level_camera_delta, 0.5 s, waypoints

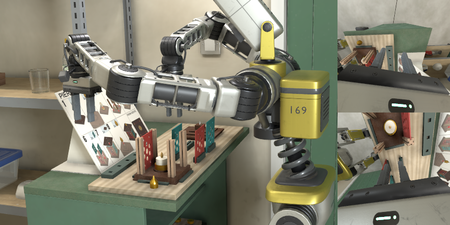R 1 396 1695, -1 100 0, -93 -1 37, 25. L -261 365 1561, 0 100 0, -80 0 60, 45. Base. Camera 1440, -1 23 97, 100 4 0

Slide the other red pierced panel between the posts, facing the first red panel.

R575530552500500499505 L500500500 B500500500
